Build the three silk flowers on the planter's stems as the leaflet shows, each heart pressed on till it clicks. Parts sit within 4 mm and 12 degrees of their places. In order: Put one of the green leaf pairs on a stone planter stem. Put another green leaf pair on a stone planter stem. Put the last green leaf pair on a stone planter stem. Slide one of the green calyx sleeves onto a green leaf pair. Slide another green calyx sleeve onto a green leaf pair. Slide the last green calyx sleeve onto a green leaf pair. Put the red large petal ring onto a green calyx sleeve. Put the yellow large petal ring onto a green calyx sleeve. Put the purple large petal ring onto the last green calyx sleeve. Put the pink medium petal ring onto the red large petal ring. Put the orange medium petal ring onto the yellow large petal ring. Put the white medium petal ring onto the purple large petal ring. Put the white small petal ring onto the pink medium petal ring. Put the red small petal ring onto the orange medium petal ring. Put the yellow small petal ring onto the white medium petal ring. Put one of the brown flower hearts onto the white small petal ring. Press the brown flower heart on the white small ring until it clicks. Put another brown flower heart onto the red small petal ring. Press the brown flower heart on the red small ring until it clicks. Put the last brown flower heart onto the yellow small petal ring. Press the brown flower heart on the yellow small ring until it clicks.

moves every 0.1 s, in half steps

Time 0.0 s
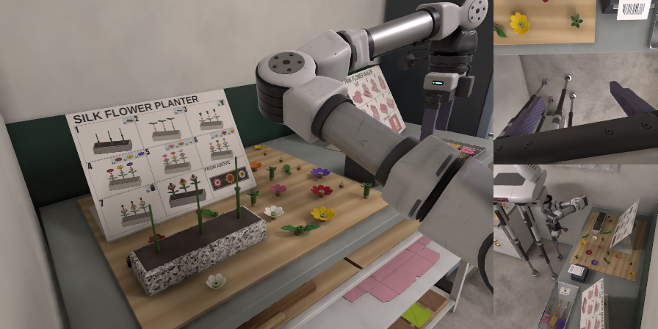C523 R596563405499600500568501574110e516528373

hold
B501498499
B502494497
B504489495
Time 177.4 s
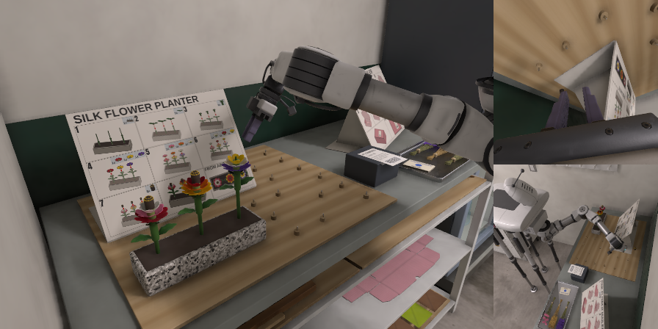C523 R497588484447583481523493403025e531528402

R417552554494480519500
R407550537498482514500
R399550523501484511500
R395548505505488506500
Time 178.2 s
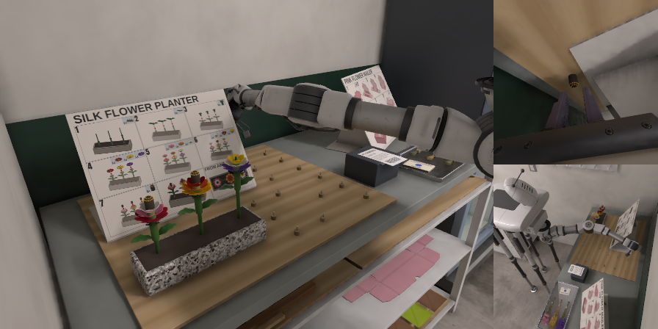C523 R461605489443578474540499409025e536548425

hold
R496500497500500500500
R499500498
hold
R500502500
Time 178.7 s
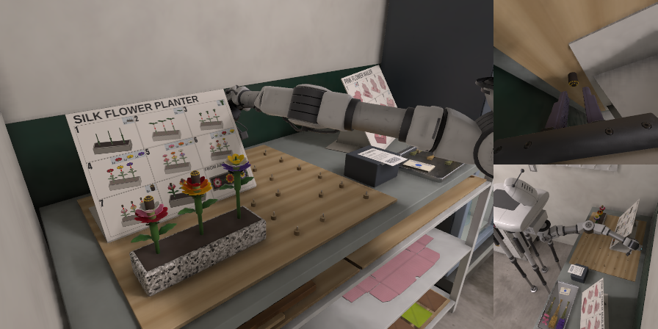C523 R460605489443578474540499409025e536548425

R500512500
R501524502
R500530500
R500528500
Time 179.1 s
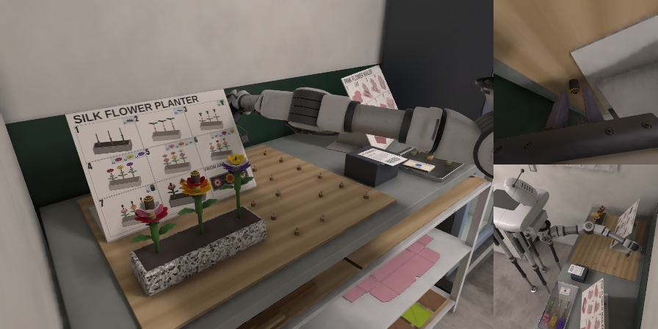C523 R461609489443578474540499409025e536551425

R500516500
R500506500
hold
R500500500500500500497
R500500500
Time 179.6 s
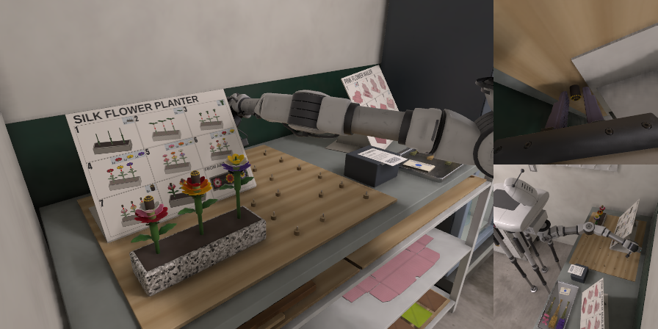C523 R461611489443578474540499409025e536552426

hold
R500500500500500500497
hold
R500500500500500500497
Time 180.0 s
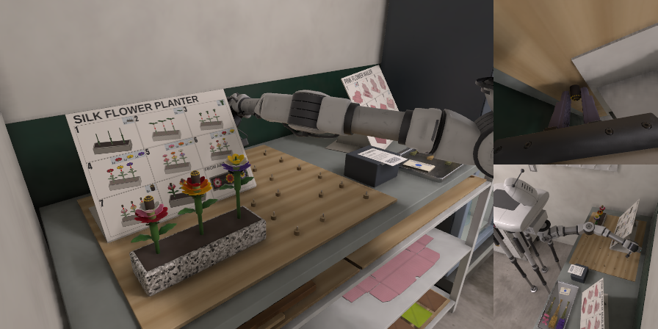C523 R461611489443578474540499409016e536552426

hold
R500500500500500500497
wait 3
R500492500
R504482500
R523468506498500501500
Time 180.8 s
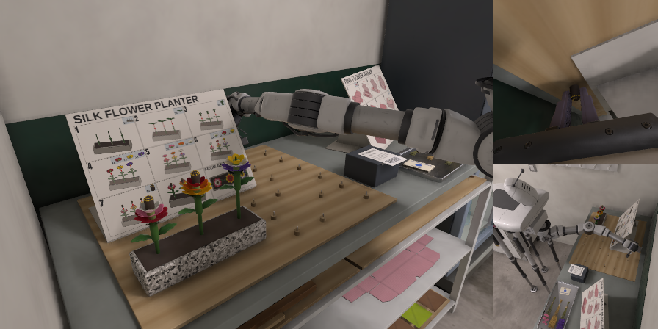C523 R461610489443578474540499409016e536551425

R547458512498498501500
R575454515496498502500
R594454512496498502500
R599452501
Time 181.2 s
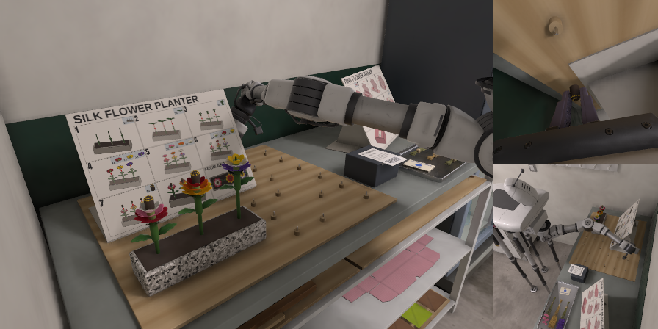C523 R475601492442577472541498409016e536542423

R596448485
R586444462
R576438447501500497500
R567436434501502497500
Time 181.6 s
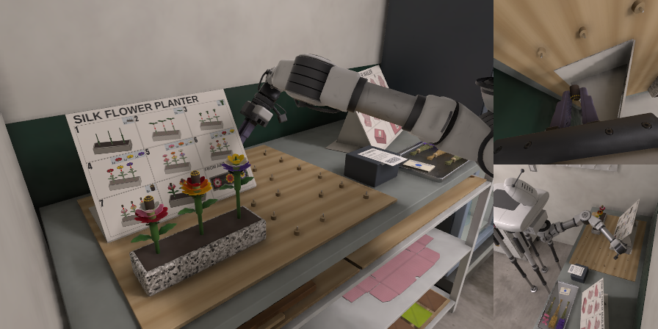C523 R492591487442577472541498409016e533530412

R559438427501502497500e493448420
R545442416e494456413
R528446407
R509454399
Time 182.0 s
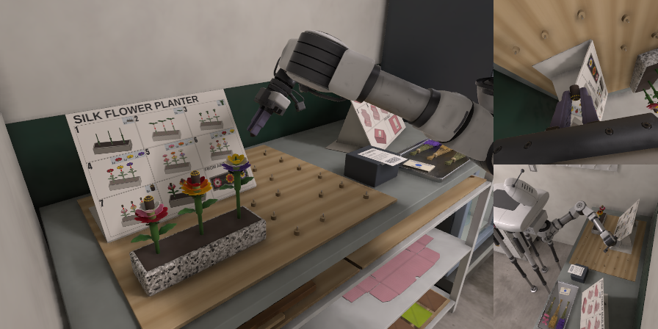C523 R503576468442577474540499408016e532520393

R493462394
R483468392500500500500e503490388
R477468390e502508386
R476468391e510506389
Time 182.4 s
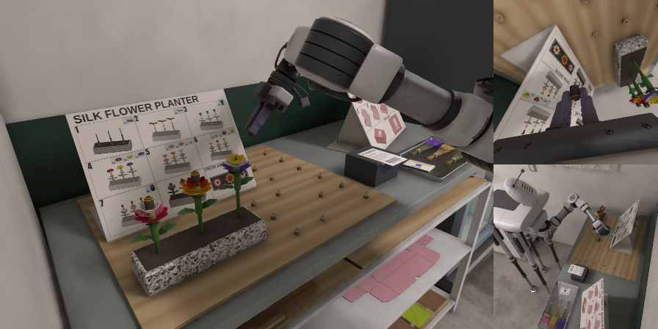C523 R501569445442577475540500408016e533517370

R478466392e521500392
R482466395500498500500e518518396
R484466394e524524398
R483468392
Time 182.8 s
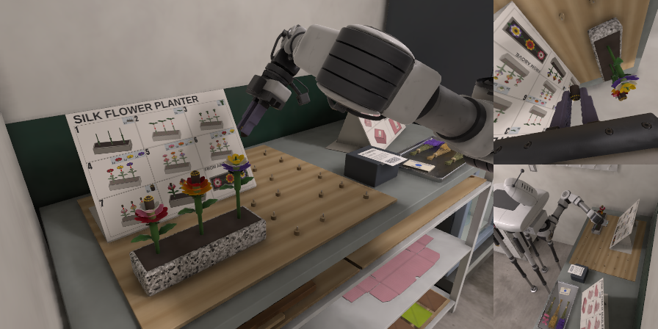C523 R496562423442578475540500408016e537520348

R484470391499498498500
R487478392
R488492398
R491514426499500498500e543506440
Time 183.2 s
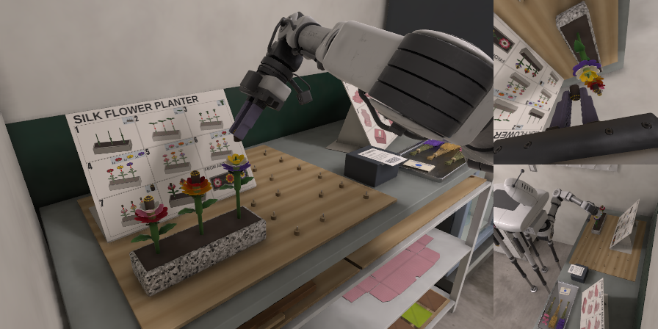C523 R493557400443578474541499409016e547522328

R494528458e526504464
R498522483e511502486
R500510496
hold
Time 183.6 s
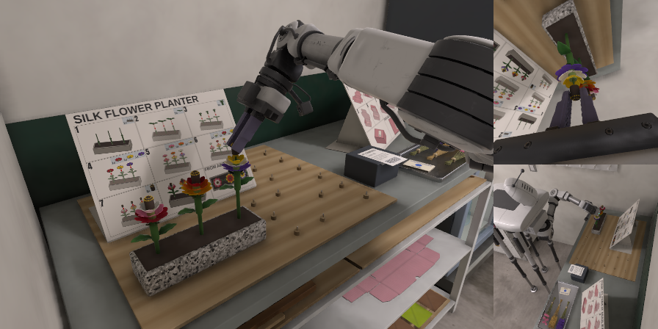C523 R493561395444579474540499409016e551522323

hold
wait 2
R498504501
R498508501
R500510500
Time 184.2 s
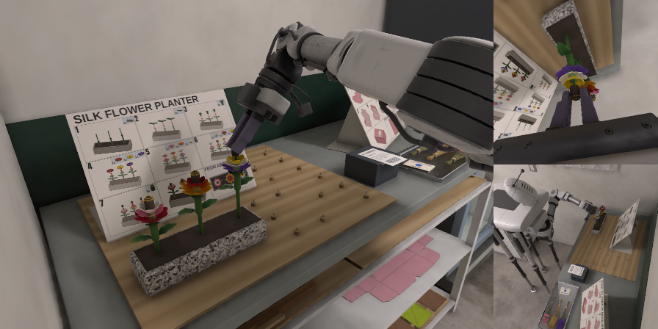C523 R493562395444579474541499409016e551523323

R500510500
R500510500
R500506500
hold
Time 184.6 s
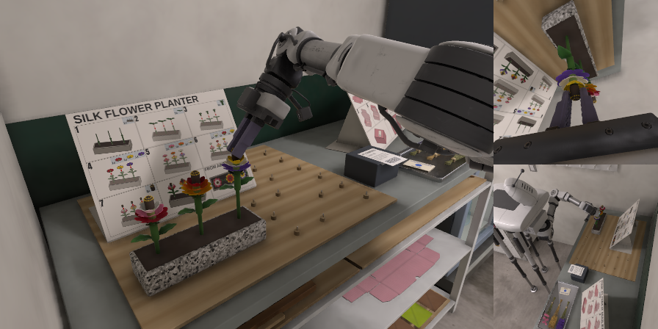C523 R493564395444579474541499409016e550523323

hold
R500500500500500500511
hold
hold
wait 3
